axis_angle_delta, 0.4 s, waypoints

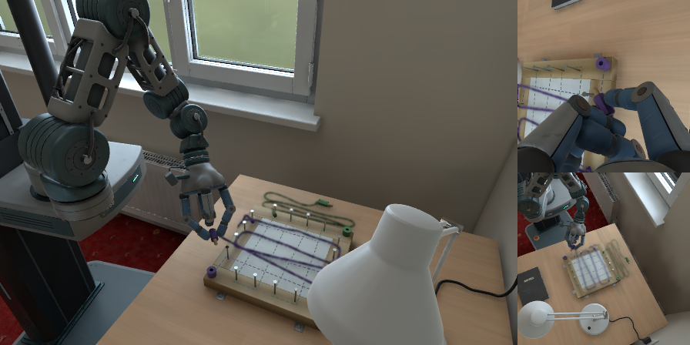R 417 3 86, 36 -52 -78, -43 65 -63, 0, tips 0 21 128, 14 0 156, 0 -19 96, -17 0 157. Base. Camera 670 -543 665, -21 79 -57, 97 25 0

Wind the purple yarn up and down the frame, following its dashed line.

position: -1.6 -2.3 -3.8; rotation: -0.09 0.89 -0.45 0.4; thumb: 0.0 0.7 -0.8; index: -1.2 0.0 -0.6; middle: 0.0 -0.5 0.0; ring: 1.3 0.1 -0.7
base: 0.0 0.0 0.0
